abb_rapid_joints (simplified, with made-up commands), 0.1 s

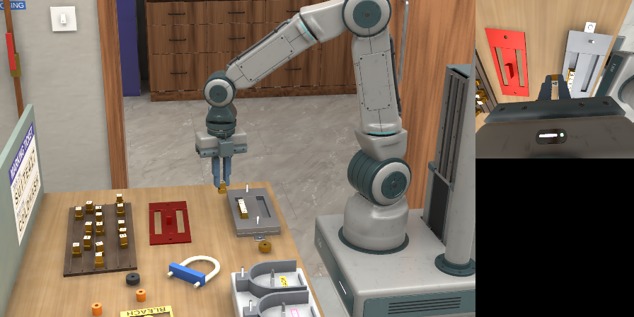R joints -15 4 -29 124 2 53 64, 412 -81 91, 0 0 -100, -98 -17 0, 12. Torso joints 429. Base. Camera 578 1313 737, -13 -91 -39, -99 14 0
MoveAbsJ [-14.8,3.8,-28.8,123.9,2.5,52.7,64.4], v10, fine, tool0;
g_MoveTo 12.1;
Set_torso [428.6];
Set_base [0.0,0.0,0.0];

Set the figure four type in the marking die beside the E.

MoveAbsJ [-13.6,-0.1,-30.5,129.9,0.0,50.6,73.1], v300, fine, tool0;
g_MoveTo 0.1;
